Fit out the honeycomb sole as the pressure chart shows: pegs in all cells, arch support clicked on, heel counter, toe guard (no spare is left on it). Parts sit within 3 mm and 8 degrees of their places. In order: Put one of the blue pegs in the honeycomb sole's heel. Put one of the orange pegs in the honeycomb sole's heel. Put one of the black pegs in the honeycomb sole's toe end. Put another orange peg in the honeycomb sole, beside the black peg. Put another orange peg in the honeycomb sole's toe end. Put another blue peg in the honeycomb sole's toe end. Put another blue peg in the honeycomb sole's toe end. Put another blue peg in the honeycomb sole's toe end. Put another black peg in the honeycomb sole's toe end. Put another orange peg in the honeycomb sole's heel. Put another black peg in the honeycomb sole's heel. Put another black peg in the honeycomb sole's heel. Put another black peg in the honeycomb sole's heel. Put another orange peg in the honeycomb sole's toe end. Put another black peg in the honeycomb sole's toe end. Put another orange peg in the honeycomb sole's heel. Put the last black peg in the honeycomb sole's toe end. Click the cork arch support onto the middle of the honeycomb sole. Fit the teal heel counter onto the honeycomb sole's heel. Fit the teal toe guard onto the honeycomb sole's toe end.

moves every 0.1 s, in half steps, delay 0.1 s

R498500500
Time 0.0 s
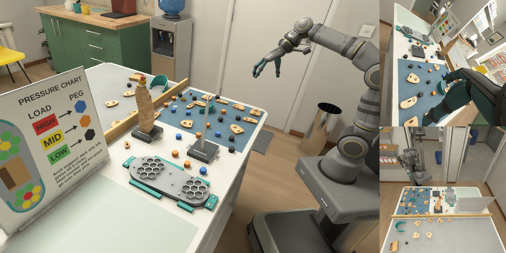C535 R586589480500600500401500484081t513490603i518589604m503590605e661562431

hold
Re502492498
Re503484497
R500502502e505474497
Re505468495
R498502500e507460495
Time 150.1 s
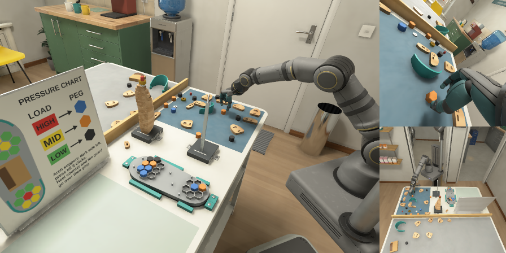C535 R550637493500600500452500588021t512516604i513562605m506536562e611558415

R500526500t500508500i500492500
R502520500t500504500i500495500
R502512500t501505499i501495499m500500499
Rt500501500i500498500m500500501
Rt500503500i500496500
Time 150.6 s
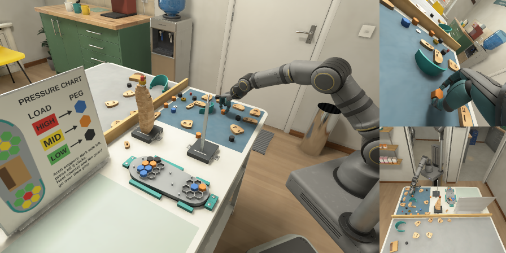C535 R550641493500600500451500587013t513521604i513557605m506536562e610560416

Ri500497501m500500501
Rt500504500i500496500
Rt500502499i500498499
Rt501506499i501494498m500500498
Rt501510497i502490497m500500497
hold
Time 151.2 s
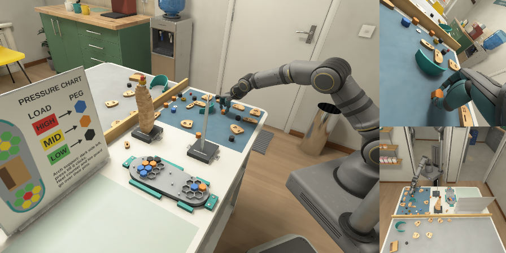C535 R550642493500600500451500587009t513523604i513554605m506536562e610560416

Rt501511497i501490497m500500497
R502496502m500500497
R502480502t501510498
R502460500m500500497
R508426494500496500500
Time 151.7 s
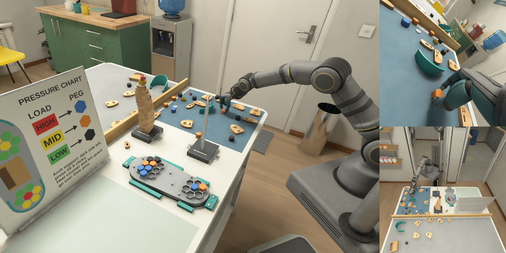C535 R550640493500600500451500587008t513524604i513553605m506536557e610560416

R515402481500492500500
R532398458500486500500m500500498
R552412434500482500500
R564440414500478500500
R571468403498478500500m500501498
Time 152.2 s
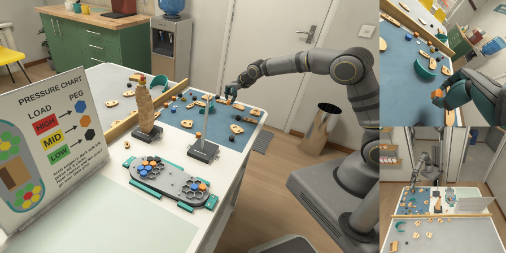C535 R555624486500600501445499584008t513524604i513553605m506537554e618550411

R568486409498480500500
R559496421498486500500
R544500440498490500500
R532500456
R520500474
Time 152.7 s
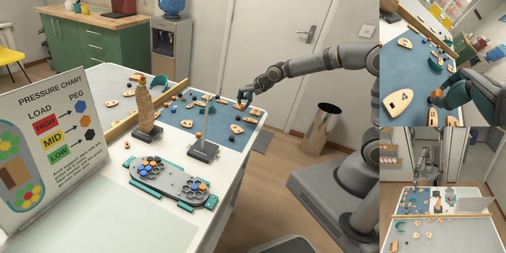C535 R566621471499600500436499577009t513524604i513553605m506538553e632540401

hold
hold
hold
hold
B500500501
B496501509
